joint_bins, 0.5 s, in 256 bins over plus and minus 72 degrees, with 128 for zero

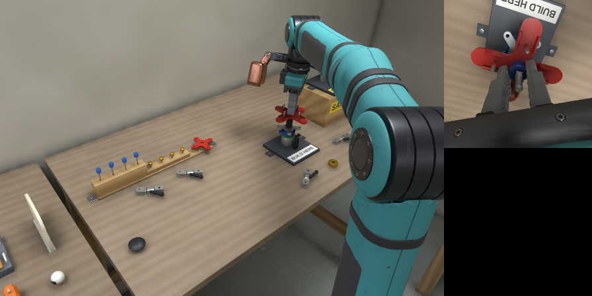R joints 38 2 95 0 83 -67, 546 -384 986, 0 0 -100, -47 88 0, 21. Camera 0 378 1499, 60 -54 -59, -66 -75 2

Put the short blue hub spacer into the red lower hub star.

128 128 128 128 127 128 83
